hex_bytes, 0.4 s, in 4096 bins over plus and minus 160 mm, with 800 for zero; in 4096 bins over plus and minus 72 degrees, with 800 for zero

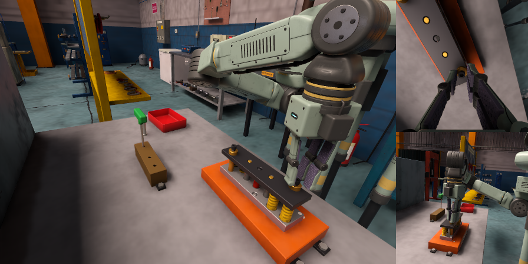R 198 229 287, 0 100 0, 100 0 8, 18. Base. Camera 364, 1 45 89, 100 -3 0

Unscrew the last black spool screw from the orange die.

8058018078037FBD48D89800800800
